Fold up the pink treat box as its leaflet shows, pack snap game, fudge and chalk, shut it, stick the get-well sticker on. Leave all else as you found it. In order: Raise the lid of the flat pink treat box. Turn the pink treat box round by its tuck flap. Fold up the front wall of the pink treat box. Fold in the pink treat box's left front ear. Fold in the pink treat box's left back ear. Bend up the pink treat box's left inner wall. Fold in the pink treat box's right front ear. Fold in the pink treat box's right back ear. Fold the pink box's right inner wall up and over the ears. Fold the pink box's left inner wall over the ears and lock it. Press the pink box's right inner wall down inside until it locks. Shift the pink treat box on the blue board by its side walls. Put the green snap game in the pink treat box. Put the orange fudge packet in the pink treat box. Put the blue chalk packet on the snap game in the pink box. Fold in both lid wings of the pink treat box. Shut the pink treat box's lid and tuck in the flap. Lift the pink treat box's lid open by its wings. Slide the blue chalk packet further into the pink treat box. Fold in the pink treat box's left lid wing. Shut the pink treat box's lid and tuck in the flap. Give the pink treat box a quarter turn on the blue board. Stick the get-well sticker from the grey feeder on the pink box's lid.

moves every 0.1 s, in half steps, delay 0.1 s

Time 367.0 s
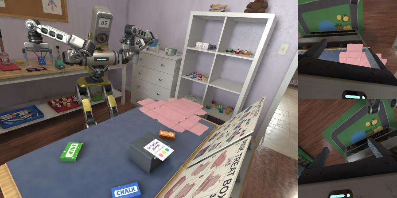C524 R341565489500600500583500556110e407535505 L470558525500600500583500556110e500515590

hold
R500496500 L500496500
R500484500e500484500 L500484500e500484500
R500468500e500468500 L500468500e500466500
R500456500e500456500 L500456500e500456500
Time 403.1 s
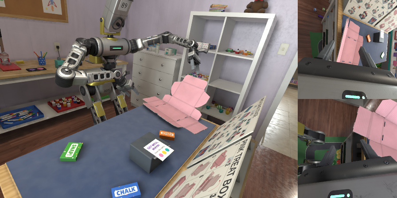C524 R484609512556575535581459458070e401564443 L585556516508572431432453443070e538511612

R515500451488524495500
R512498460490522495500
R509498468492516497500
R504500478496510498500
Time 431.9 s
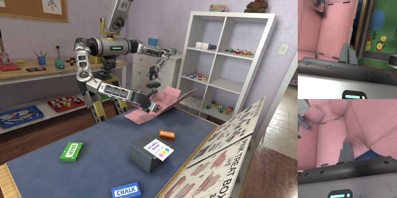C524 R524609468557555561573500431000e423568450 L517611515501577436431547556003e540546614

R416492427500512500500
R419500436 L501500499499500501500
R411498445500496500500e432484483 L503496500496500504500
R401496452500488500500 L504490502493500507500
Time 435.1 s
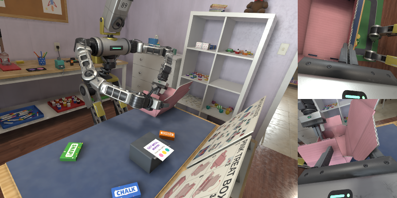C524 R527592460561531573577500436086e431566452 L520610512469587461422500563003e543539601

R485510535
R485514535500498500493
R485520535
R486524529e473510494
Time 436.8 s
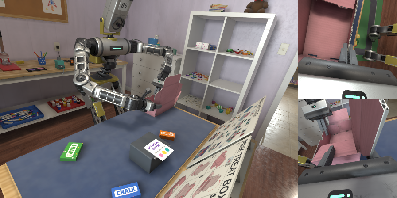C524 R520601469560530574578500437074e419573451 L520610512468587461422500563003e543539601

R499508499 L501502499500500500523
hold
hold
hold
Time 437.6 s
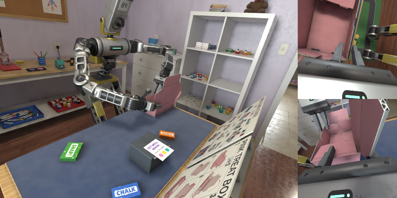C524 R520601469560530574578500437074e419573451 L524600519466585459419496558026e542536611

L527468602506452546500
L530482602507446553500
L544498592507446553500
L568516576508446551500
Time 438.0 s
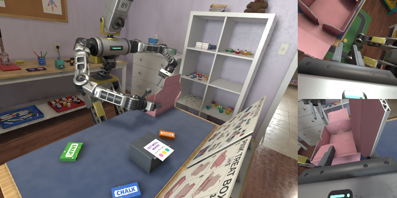C524 R520601469560530574578500437074e419573451 L530596538456574450410467529026e535537630

L583530557508446551500
L588534539507446553500e499510501
L589528506507444553500e517514471
L589520461506444551500e527520449
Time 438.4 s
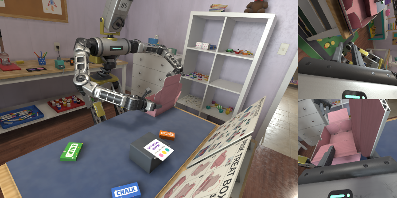C524 R520601469560530574578500437074e419573451 L548602549454560434426433491026e531540637

L581518428507446550508e532526431
L571518415509448549500e530528425
L543514410509460535509e524518433
L499508409513482512500
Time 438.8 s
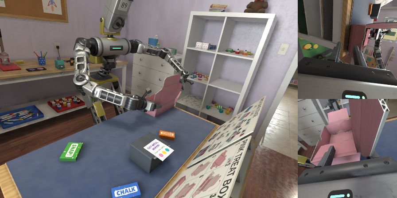C524 R520601469560530574578500437074e419573451 L564606532463548420466413463040e538546621

L464488414522500494505
L449456422534508483500
L451456436531508483514
L460488450512504492500
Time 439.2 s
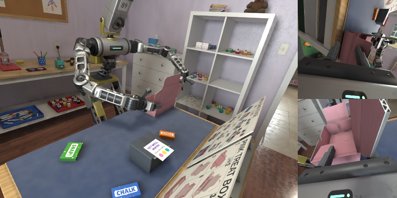C524 R520601469560530574578500437074e419573451 L557600517466563431460423450058e541540614

L465516458499498499500
L465516458495492494500
L465512458498486483497
L469518463505480469500
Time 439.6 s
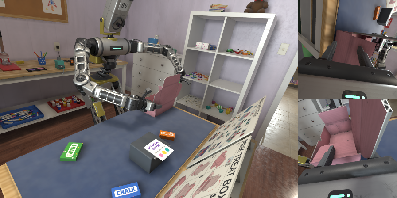C524 R520601469560530574577500437074e419573451 L548602507474567430457427447055e542535608

L479514473505480469500
L487506485e500468479
L496504498502498496500e500508506
Le501528516
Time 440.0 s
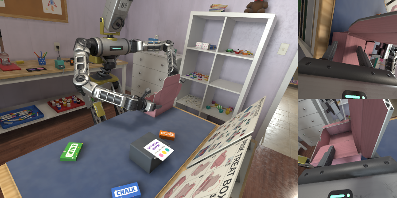C524 R520601469560530574577500437074e419573451 L545604504490570429452434442056e542527603

Le500534521
Le500538518
Re501498501 Le499538517
L500504500e496542517
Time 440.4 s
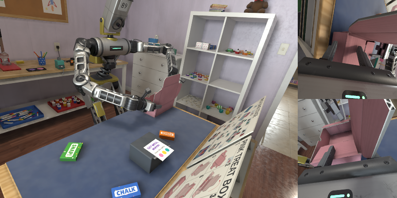C524 R520601469560530574577500437074e419573451 L545604504490570430452435442056e542534607

Le495542518
Le495538512
Le494540511
Le492544512
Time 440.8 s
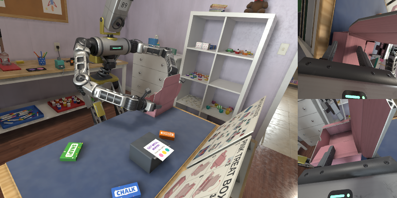C524 R520601469560530574577500437074e419573451 L545604504490570430452435441056e541542610

Le491544511
Le490544509
Le488544505
Le487544504
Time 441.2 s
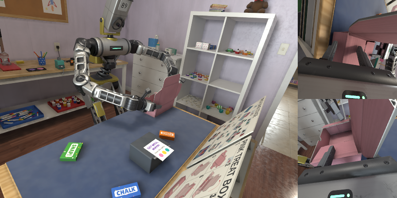C524 R520601469560531574578500437074e419573451 L545604504490570430452435441056e540551612

L500504500501500499494e486542502
L499518499509494484500e492528494
L496538496519488461500e500514479
L496544496531490451500
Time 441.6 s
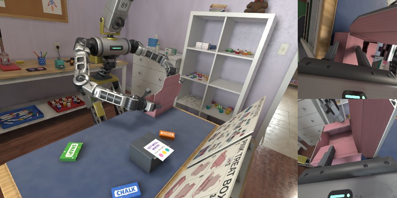C524 R520601469560531574577500437074e419573451 L545606504498574433449442437050e537559612

L500542500542494451494
L503538500552498453500
L503530500554500455480
L507516505539500468500
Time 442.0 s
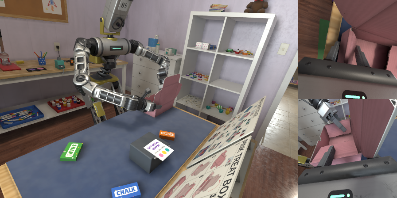C524 R520601469560531574577500437074e419573451 L545614504533587463437491423026e538561595

L505510509516500488482
L511508515
L511510515
L508510509
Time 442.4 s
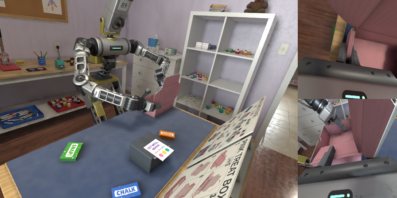C524 R520601469560530574577500437074e419573451 L547614505538587469437499422009e538560593

L508510509
hold
hold
L507514507493500493500
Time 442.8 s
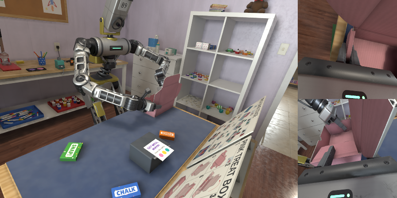C524 R520601469560531574578500437074e419573451 L547614506538587469437500422009e539560593

L507516507488500484500
L504522507491502487500
L501528510497502497512
L499530511
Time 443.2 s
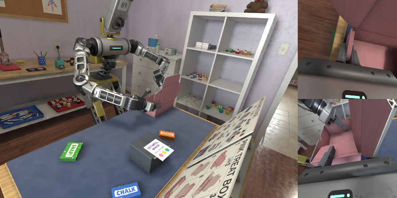C524 R520601469560531574578500437074e419573451 L548614505545582464437500422015e538561595

L501526510
L504528510502502493500
L505532512506502489500
L506538513509502486500
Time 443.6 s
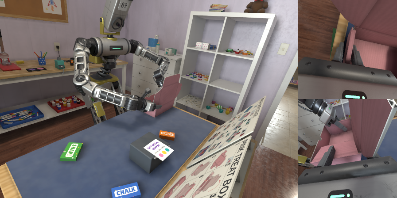C524 R520601469560531574578500437074e419573451 L548615506545583468438503422022e538562594

L506542513508502485500e496510493
hold
L504536507496502493500
L501514504487502498500
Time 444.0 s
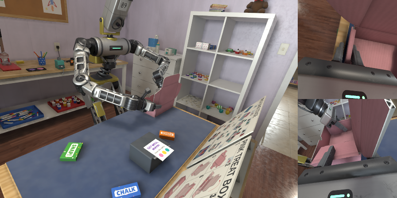C524 R519601469560531574578500437074e419573451 L548616507547584472437509423022e538560591

L499492501480502502486
L500488500482502500500
hold
hold
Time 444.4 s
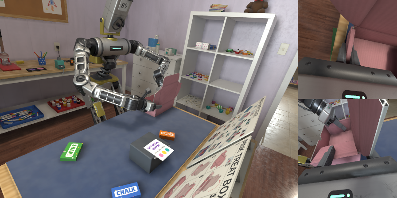C524 R520601469560531574578500437074e419573451 L547614507543583465437500422009e539561596

hold
hold
R488486481
R475468463
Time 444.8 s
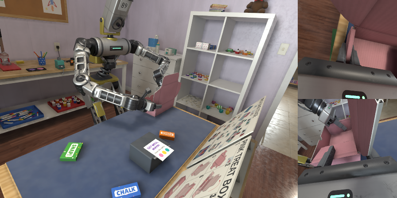C524 R519600468560531574578500437074e419572450 L547614506544583465437500422009e539561596

R463466450
R460478450
R458488447 L500500500
R459494448504502504500
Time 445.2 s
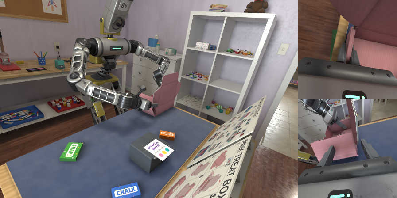C524 R512595459560531574578500437074e414569447 L548614507544582464437500422009e539561596

R471504467525518531500
R484510485546536558495
R490514498558546571500
R490514498560548573494
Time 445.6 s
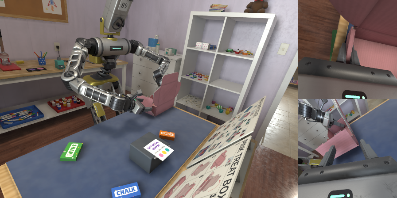C524 R506596453564532570560536429069e408568445 L548614507544582464437500423009e539561596

R490516498560546573500
R490516498561546574494e477472486
R490514498561546574500
R492514500554544570494
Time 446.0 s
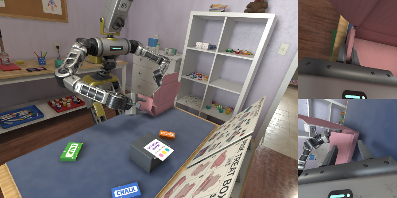C524 R504599452567539563503584445057e401564443 L548614507544582464437500423009e539561596

R506510516523530552500
R524506532490512533505
R535504542475504523500
R535506542473504518505
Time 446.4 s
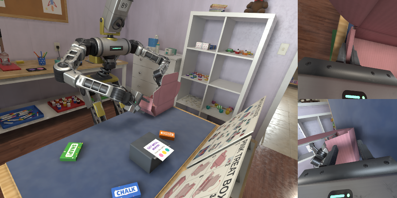C524 R508601458562558553463581455056e404555440 L548614507544582464437500423009e539561596

R533504540478508509500
R533504540482512500494
R527510533477516499500
R521514527472518498500
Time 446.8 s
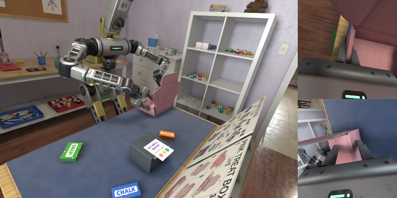C524 R514602465563566540457573447055e408550439 L548614507544582464437500423009e539561596

R516518521469518501495e541440501
R509526516463516506500
R505532509458514510500
R504540504454510517500
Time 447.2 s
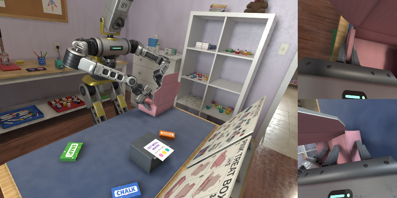C524 R516606469565575513449556435050e416539440 L548614507544583465437501422009e539561596

R501546501450506528500e580496530
R500542500448504538494e597484542
R500534497447502542500e600480552
R499524496461500535490
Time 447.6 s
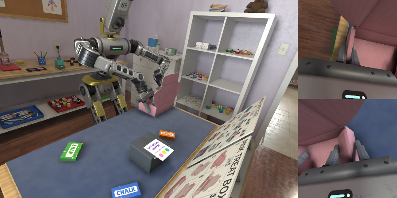C524 R517613469548586481438517423045e431537445 L548614507544583465437501422009e539560596

R492514491482500519480
R489508488497500505490
R485506486500500503490
R488506487500500503490
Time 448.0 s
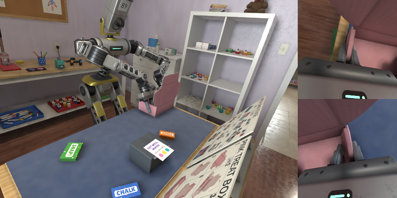C524 R515615467539587470437501422026e439535450 L547614507544583465437500422009e539561596

R491508490500500503490
R493508493498502504490
R495510494497502505490
R497510497497500505492
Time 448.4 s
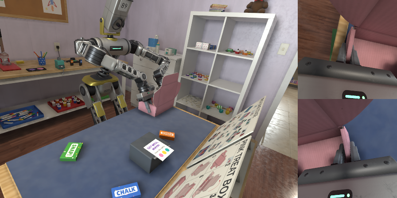C524 R515614466539587470437501422013e438535449 L547614507544583465437500422009e539561596

hold
hold
hold
R497512500493502493497
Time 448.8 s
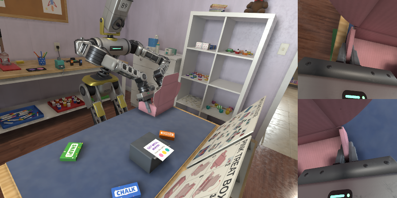C524 R514615466538587469437500422009e438534449 L548614507544583465437500422009e539561596

R497514500488502484500
R497522500489500488505
R496528501495500494512
R496530501
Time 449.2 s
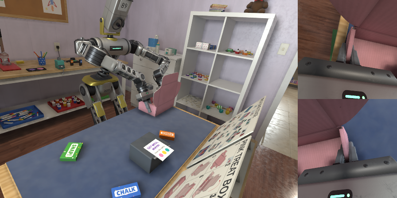C524 R515615466544583465437500422021e438535449 L548614507544582464437500422009e539561596

hold
R495528497490502501500
R493532493486502505500
R493538493486500505500
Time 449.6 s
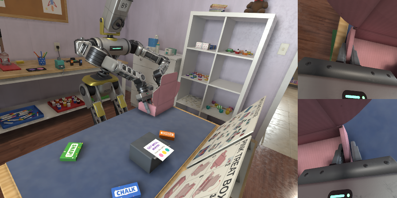C524 R514615466541584463438496422021e439536450 L548614507545582464437500422009e539561596

R493540493484500503500
R493540493486502499500
R495536494
R499514499499504487500e493510495
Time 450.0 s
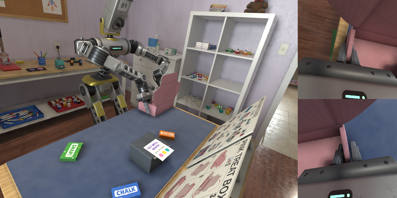C524 R514616466537584461439491422021e441535451 L548614507545582464437500422009e539561596

R501492501507504481500e478500485
R503486500502502482500
hold
hold
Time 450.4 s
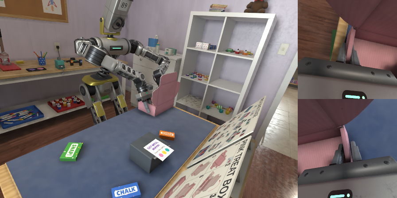C524 R514614466543583464437499422021e438535449 L547614506544582464436500423009e538560596

hold
R499500499500500497486
R500500500
hold
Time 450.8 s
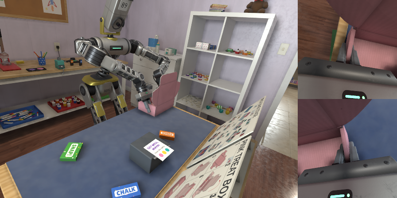C524 R514614466545582464437500422009e437535449 L548614507544582464437500423009e538560596

hold
R500496500 L500496500
R500476500 L499476499
R499456496 L499456496
R494456481 L495456480
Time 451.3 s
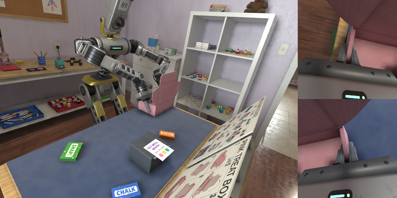C524 R514611466545582464437500422009e436533448 L548611506545582464437500423009e539559596

R491470465499502501500 L491470463
R486484451e471482486 L489484448500502500500
R484492450500502500500e467486484 L487492447
R489496467 L491496465
